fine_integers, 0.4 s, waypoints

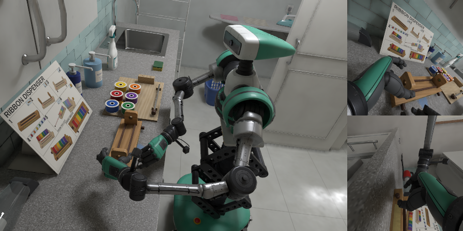R 441 354 953, 76 23 -61, -2 94 33, 25, tips 15 18 125, 15 73 125, 6 43 74, -10 40 66, -21 39 60. L 525 378 1017, 0 -93 -38, -100 0 -1, 79, tips 15 0 124, 24 -93 125, 7 -93 126, -10 -40 66, -21 -39 59. Base. Camera 366 1059 1725, -3 -81 -59, -99 -5 13
44091,35363,95258,1568,22456,3894,2516,1520,1777,12486,1508,7268,12524,613,4318,7405,-967,4012,6581,-2097,3906,5975,52452,37788,101682,14908,-14926,10054,7852,1495,13,12435,2366,-9340,12543,681,-9339,12551,-963,-4009,6605,-2146,-3935,5929,0,0,0

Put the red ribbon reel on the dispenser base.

43660,28702,99985,3406,23422,4399,2245,1504,2000,12430,1540,7241,12521,619,4346,7390,-973,4023,6593,-2069,3904,5976,54372,30404,105909,14747,-16300,9157,7838,1502,21,12437,2359,-9265,12537,672,-9267,12552,-975,-3992,6535,-2087,-3947,5839,13,45,0
